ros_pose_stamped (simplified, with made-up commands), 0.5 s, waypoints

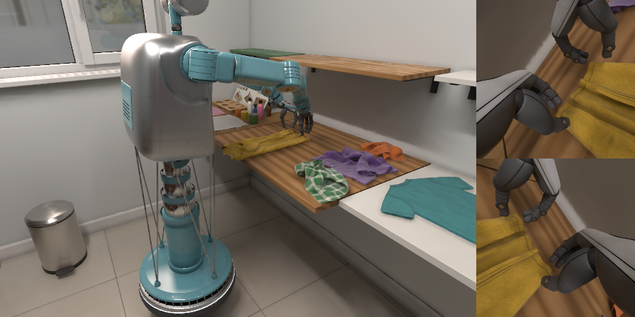R 647 -59 836, 0 0 -100, 93 38 0, 29, tips 15 25 125, 21 68 125, 4 68 125. L 646 66 836, 0 0 -100, -93 37 0, 28, tips 15 -26 124, 21 -68 126, 4 -68 126. Base. Camera -313 -1118 1328, 44 80 -41, 87 -49 -2
right_pose: {position: {x: 0.6471, y: -0.0594, z: 0.8357}, orientation: {x: 0.558, y: 0.830, z: 0.000, w: 0.003}}
right_gripper: {position: 0.0285}
right_thumb: {thumb_x: 0.0153, thumb_y: 0.0248, thumb_z: 0.1247}
right_index: {index_x: 0.0208, index_y: 0.0685, index_z: 0.1255}
right_middle: {middle_x: 0.0039, middle_y: 0.0681, middle_z: 0.1253}
left_pose: {position: {x: 0.6457, y: 0.0659, z: 0.8355}, orientation: {x: 0.563, y: -0.826, z: 0.002, w: 0.000}}
left_gripper: {position: 0.0277}
left_thumb: {thumb_x: 0.0152, thumb_y: -0.0256, thumb_z: 0.1244}
left_index: {index_x: 0.0207, index_y: -0.0683, index_z: 0.1258}
left_middle: {middle_x: 0.0041, middle_y: -0.0682, middle_z: 0.1256}
base: {forward: 0.0000, left: 0.0000, turn_left: 0.000}

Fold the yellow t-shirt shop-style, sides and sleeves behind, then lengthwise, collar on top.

right_pose: {position: {x: 0.6452, y: -0.0575, z: 0.8001}, orientation: {x: 0.557, y: 0.830, z: 0.000, w: 0.002}}
right_gripper: {position: 0.0284}
right_thumb: {thumb_x: 0.0154, thumb_y: 0.0244, thumb_z: 0.1244}
right_index: {index_x: 0.0207, index_y: 0.0681, index_z: 0.1259}
right_middle: {middle_x: 0.0040, middle_y: 0.0683, middle_z: 0.1254}
left_pose: {position: {x: 0.6439, y: 0.0660, z: 0.7992}, orientation: {x: 0.563, y: -0.826, z: 0.002, w: 0.000}}
left_gripper: {position: 0.0282}
left_thumb: {thumb_x: 0.0153, thumb_y: -0.0252, thumb_z: 0.1245}
left_index: {index_x: 0.0206, index_y: -0.0685, index_z: 0.1258}
left_middle: {middle_x: 0.0041, middle_y: -0.0684, middle_z: 0.1257}
base: {forward: 0.0001, left: 0.0000, turn_left: 0.000}
